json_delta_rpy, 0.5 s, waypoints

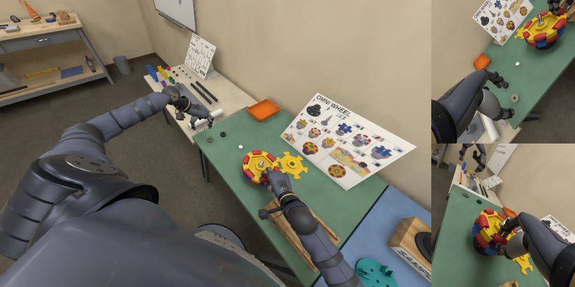R 425 -44 923, 35 24 -91, 76 50 43, 18, tips 15 30 124, 24 63 125, 6 63 125, -10 43 56, -22 42 51. L 518 329 977, 0 -1 -100, -68 73 -1, 61, tips 15 -9 125, 24 -85 126, 6 -85 126, -10 -40 66, -21 -39 59. Base. Camera 115 34 1520, 51 28 -81, 47 -88 0

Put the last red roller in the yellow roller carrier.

{"right": {"position": {"x": -0.2, "y": 0.3, "z": -4.8}, "grip": 0.04, "thumb": {"thumb_x": 1.3, "thumb_y": 11.9, "thumb_z": -3.0}, "index": {"index_x": -1.0, "index_y": -6.6, "index_z": -1.9}, "middle": {"middle_x": -0.3, "middle_y": -6.5, "middle_z": -2.5}, "ring": {"ring_x": -0.1, "ring_y": 0.3, "ring_z": -0.2}, "little": {"little_x": 0.4, "little_y": 0.0, "little_z": 0.0}}, "left": {"position": {"x": -0.1, "y": 0.2, "z": 0.4}, "grip": 0.64, "thumb": {"thumb_x": -0.1, "thumb_y": -0.3, "thumb_z": 0.0}, "index": {"index_x": 0.0, "index_y": -0.2, "index_z": 0.0}, "middle": {"middle_x": 0.0, "middle_y": -0.2, "middle_z": 0.0}, "ring": {"ring_x": -0.1, "ring_y": 0.1, "ring_z": 0.0}, "little": {"little_x": 0.2, "little_y": -0.7, "little_z": -0.8}}}
